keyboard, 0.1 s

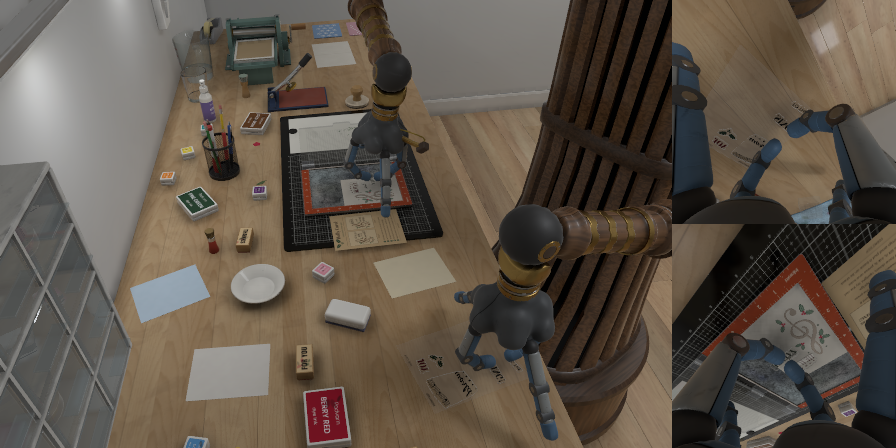R 54 778 1098, -15 99 3, -98 -14 -16, 6, tips 0 -12 164, 137 0 165, 0 14 164, -138 0 165. L 239 776 554, 0 100 0, 95 0 30, 19, tips 0 19 162, 142 0 161, 0 -19 162, -142 0 162. Base. Camera 809, -3 64 77, 100 5 0

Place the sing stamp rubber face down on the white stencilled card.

R> x6 L> f7 x1 thumb 0 -1 -2 middle 0 1 -2 ring 1 0 1
